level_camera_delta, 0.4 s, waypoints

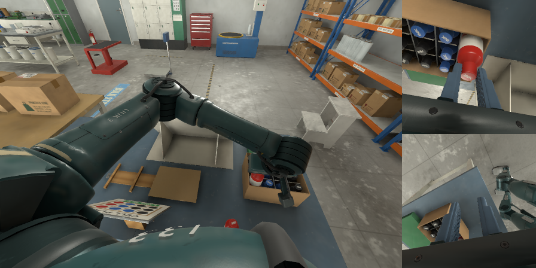R 440 261 59, 0 100 0, -39 0 -92, 27. L 195 421 276, 8 90 42, -99 1 16, 23. Base. Head 23 43. Camera 586, 0 68 73, 100 0 0

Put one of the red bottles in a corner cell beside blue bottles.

R500500500 L502559498500499500497 B500500500
